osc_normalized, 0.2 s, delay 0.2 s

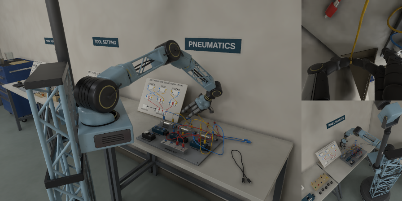R 752 514 75, -25 54 -80, -96 -26 12, 5, tips 0 -17 158, 30 96 176, 0 11 160, -30 99 175. Camera 58 -880 795, 23 90 -37, 96 -27 -6

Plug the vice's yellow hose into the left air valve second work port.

[-0.026, -0.011, 0.229, 0.006, -0.154, -0.142, 1.00, 0.000, 0.026, -0.016, 0.000, 0.000, 0.000, 0.000, -0.031, -0.019, 0.000, -0.007, 0.000]
